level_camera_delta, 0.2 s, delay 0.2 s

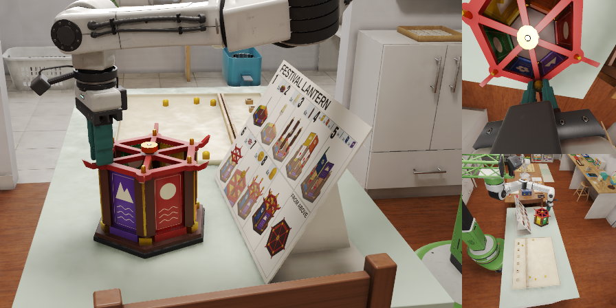R -212 391 902, 0 100 0, 51 0 -86, 17. Base. Camera 557, 1 39 92, 100 -2 0

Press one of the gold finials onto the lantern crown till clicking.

R500500501500500500514 B500500500
